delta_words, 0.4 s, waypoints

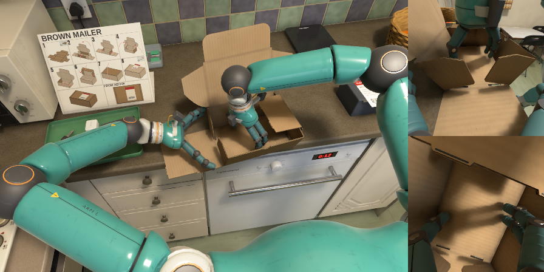R 97 646 510, 18 98 10, 65 -4 -76, 93, tips 0 -57 146, 12 54 147, -12 54 147. L -11 628 488, 93 35 14, 15 1 -99, 126, tips 0 102 126, 12 -102 129, -12 -103 128. Base. Camera 1617, -4 79 62, 100 5 0

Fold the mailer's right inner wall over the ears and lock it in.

R left 7 up 2 away 1 ccw 9 close 20t500511500i500488500m500488500 L right 5 away 5 tipaway 0t500500500i500499499m500500500 B500500500
